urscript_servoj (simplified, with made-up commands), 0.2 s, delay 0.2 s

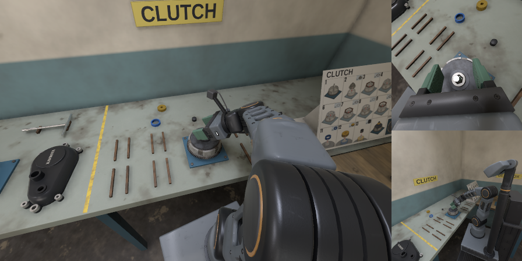R joints 35 -17 138 63 60 72, 382 -50 111, 62 50 -60, 62 -78 -1, 62. Torso joints 292. Base. Head -23 46. Camera 14 135 521, 64 -28 -72, -39 -92 0
servoj([0.6155, -0.2937, 2.4070, 1.0930, 1.0525, 1.2620])
rq_move(86)
set_torso([0.292])
set_base([0.000, 0.000, 0.0000])
set_head([-0.4052, 0.7986])

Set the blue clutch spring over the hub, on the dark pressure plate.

servoj([0.4017, -0.2305, 2.2743, 1.1040, 0.9087, 1.4348])
set_base([0.000, 0.000, 0.0004])
